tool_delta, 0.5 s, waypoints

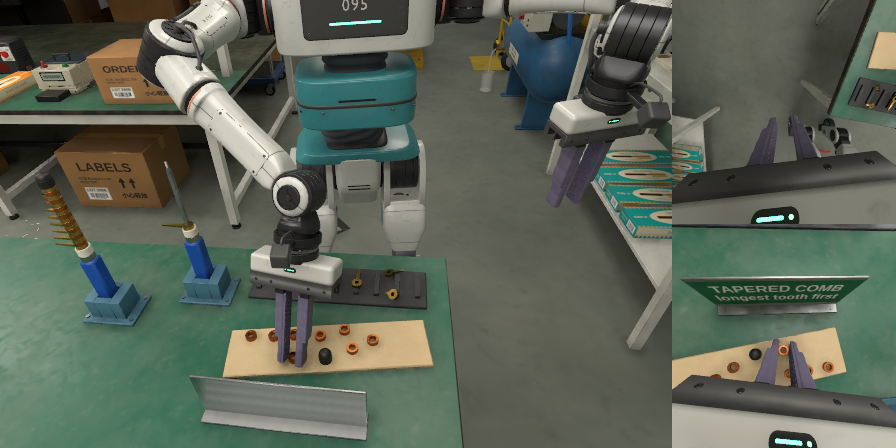R -103 565 396, -12 92 -38, -95 0 31, 18. L 351 413 574, -3 99 10, -98 0 -22, 26. Base. Camera 590, -4 62 79, 100 6 0

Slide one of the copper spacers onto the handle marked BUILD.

R543554336510500476499 L500500500 B500500500
